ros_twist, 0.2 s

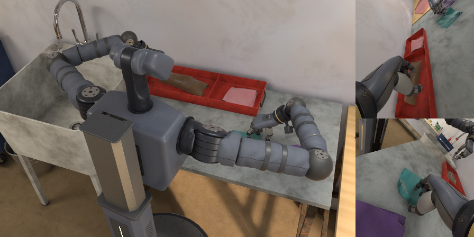R 405 -287 32, -3 10 -99, -26 96 10, 29, tips 15 17 125, 15 77 126, 7 43 74, -10 40 66, -21 39 59. L 497 211 152, 12 -4 -99, -46 89 -9, 24, tips 15 -20 124, 15 -74 125, 6 -43 74, -10 -40 66, -21 -39 59. Base. Camera -631 -555 1141, 62 38 -68, 48 -88 -6

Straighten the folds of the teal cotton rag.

right_twist: {linear: {x: 0.000, y: 0.004, z: -0.033}, angular: {x: 0.00, y: 0.00, z: 0.04}}
right_gripper: {position: 0.028}
right_thumb: {thumb_x: 0.000, thumb_y: 0.000, thumb_z: 0.000}
right_index: {index_x: 0.000, index_y: 0.000, index_z: 0.000}
right_middle: {middle_x: 0.000, middle_y: 0.000, middle_z: 0.000}
right_ring: {ring_x: 0.000, ring_y: 0.000, ring_z: 0.000}
right_little: {little_x: 0.000, little_y: 0.000, little_z: 0.000}
left_twist: {linear: {x: 0.000, y: 0.000, z: 0.000}, angular: {x: 0.00, y: 0.00, z: 0.00}}
left_gripper: {position: 0.024}
left_thumb: {thumb_x: 0.000, thumb_y: 0.000, thumb_z: 0.000}
left_index: {index_x: 0.000, index_y: 0.000, index_z: 0.000}
left_middle: {middle_x: 0.000, middle_y: 0.000, middle_z: 0.000}
left_ring: {ring_x: 0.000, ring_y: 0.000, ring_z: 0.000}
left_little: {little_x: 0.000, little_y: 0.000, little_z: 0.000}
cmd_vel: {linear: {x: 0.000, y: 0.000}, angular: {z: 0.00}}
